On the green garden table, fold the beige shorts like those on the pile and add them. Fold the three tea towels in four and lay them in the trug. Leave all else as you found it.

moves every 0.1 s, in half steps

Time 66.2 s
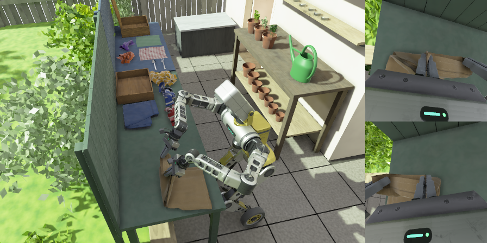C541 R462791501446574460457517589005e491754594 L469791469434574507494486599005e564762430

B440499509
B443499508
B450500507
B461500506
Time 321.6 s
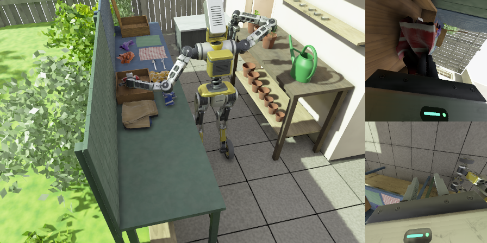C541 R604747806496597526549524416040e670704760 L382793723482535592493406534004e463773656

L508506467
L508506467
L506504468e508484480
L504504473e504478478
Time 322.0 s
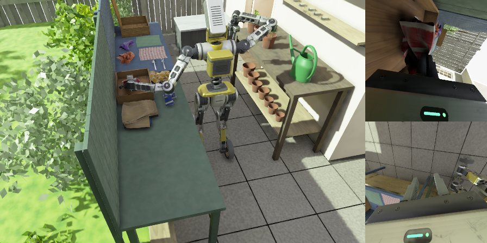C541 R604747806496597526549524416040e670704760 L384794716482535592493406534004e465772653

L503502480e502482483
Le500490491
L501500497
L500500500
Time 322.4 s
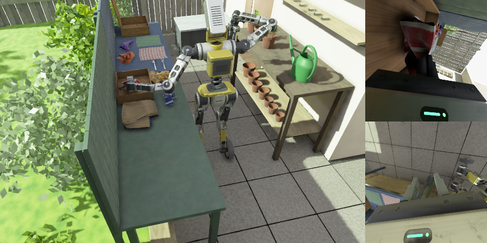C541 R604747806496597526549524416040e670704760 L384794713482535592493406534004e465770651

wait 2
L501502497
L502506495497500499500
L502508490495500498500
L502508490493500499500
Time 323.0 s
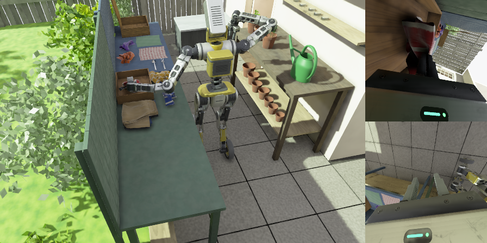C541 R604747806496597526549524416040e670704760 L385795712482537591492407537004e465769650

L502508490493500499500
L503510492495500498500
L503510492495500498500
L502510490493500499500
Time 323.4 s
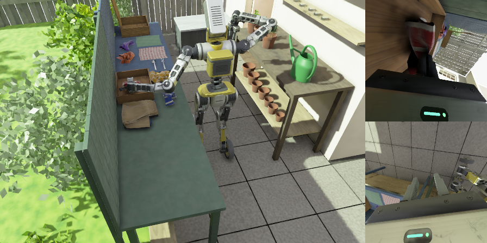C541 R604747806496597526549524416040e670704760 L385797710482542589492409541004e466768649

L502508490493500499500
L500508491495502498500
L501508493495502498500
L503510492495500498500
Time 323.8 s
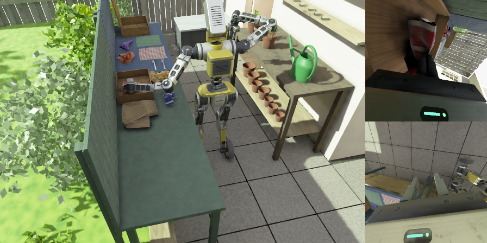C541 R604747806496597526549524416040e670704760 L385799708483546587491411545004e465766648

L502510490493500499500
L502510490493500499500
L502508490493500499500
L502510490493500499500
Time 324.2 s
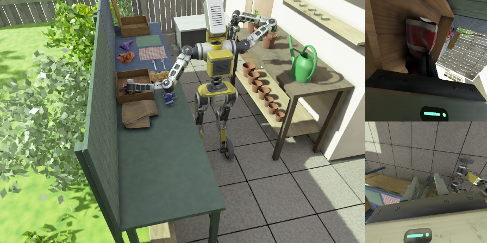C541 R604747806496597526549524416040e670704760 L386801706484550585490414550004e465765647

L503510492495500498500
L503510492495500498500
L502510490492500497500
L502510490492500497500
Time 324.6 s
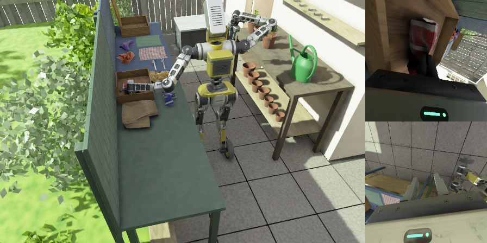C541 R604747806496597526549524416040e670704760 L386803704484555582489416554004e465764647

L501508493493500499500
L500508491493500499500
L502508490493500499500
L502510490493500499500
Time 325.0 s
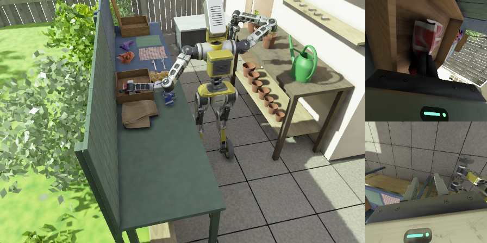C541 R604747806496597526549524416040e670704760 L386805702485559579489419558004e465762646

L503510492493500499500
L503510492493500499500
L503510492492500497500
L502510490492500497500
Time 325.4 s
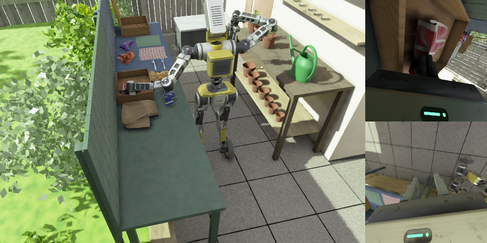C541 R604747806496597526549524416040e670704760 L387807700486564576488423563004e465761645

L502510490493500499500
L503510492493500499500
L503510492492500497500
L502510490492500497500
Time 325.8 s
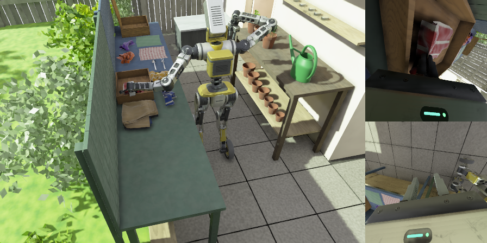C541 R604747806496597526549524416040e670704760 L387810698486568572487427567004e464760645

L502510490490500498500
L500510491490500498500
L501510493493500499500
L503510492493500499500
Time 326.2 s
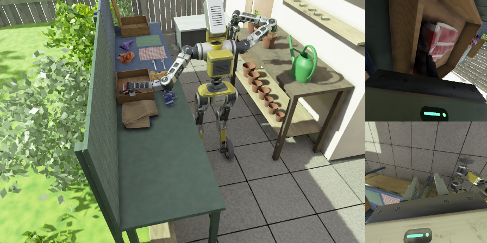C541 R604747806496597526549524416040e670704760 L388812697487573568486431571004e464758644

L502510490490500498500
L502512490490500498500
L503512492490500498500
L502512490490500498500
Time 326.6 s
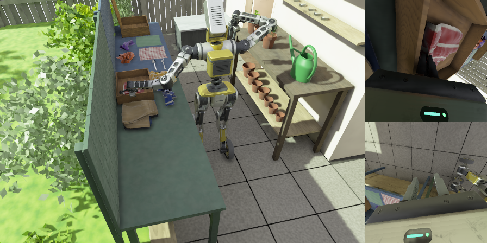C541 R604747806496597526549524416040e670704760 L388813695488577562486437576004e463756644

hold
L503510492
L500500500504500500500
hold
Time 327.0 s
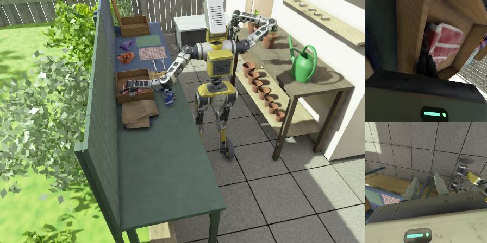C541 R604747806496597525549524416040e670704760 L388814695488578562485437576004e462755644

hold
hold
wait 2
L499488503
L497474508497498499500
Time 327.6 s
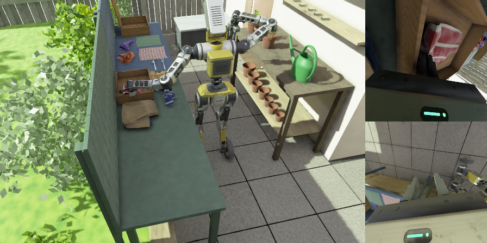C541 R604747806496597526549524416040e670704760 L388812695488577562485437576004e463755644

L498456517492500497500
L496446522487500497500
L495442525486500498500
L496442522485500497500
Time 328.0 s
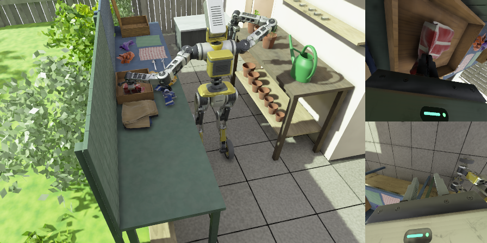C541 R604747806496597526549524416040e670704760 L387801700489583554484444582004e459747643

L497442524486500498500
L495442525487498502500
L495444525488498504500
L495442525488498504500
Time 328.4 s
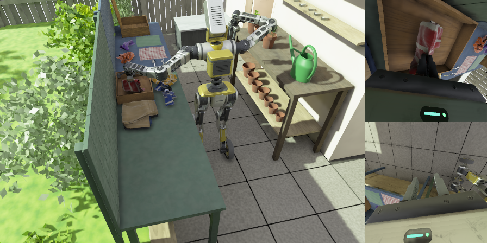C541 R604747806496597526549524416040e670704760 L386788705488588546483453586004e455737644

L497442524488498504500
L497442524489498505500
L497444524489498505500
L496442527488498504500
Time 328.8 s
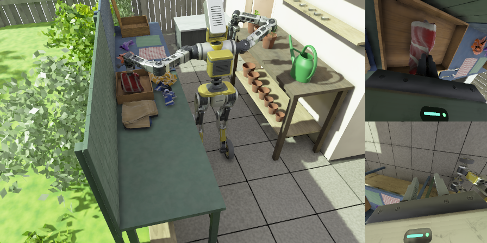C541 R604747806496597526549524416040e670704760 L385776711484591538483460590004e452729646

L498442526488498504500
L499444528489498505500e482480518
L499444528489498505500
L499444530488498504500
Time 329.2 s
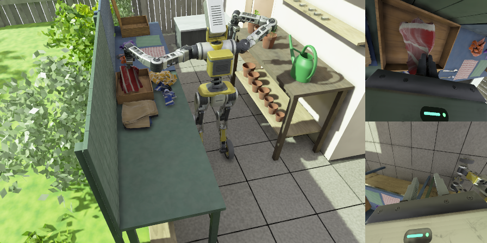C541 R604747806496597526549524416040e670704760 L385763717480593530483467593004e448724651

L502448530487498505500
L504448534487498505500
L509450536487498505500
L514452536487498502500
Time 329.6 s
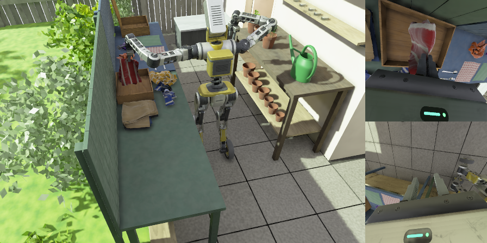C541 R604747806496597526549524416040e670704760 L386752724477595520483476596004e443719658

L519456537487498502500
L525460539487498502500
L532464540487500502500
L536470540487500502500
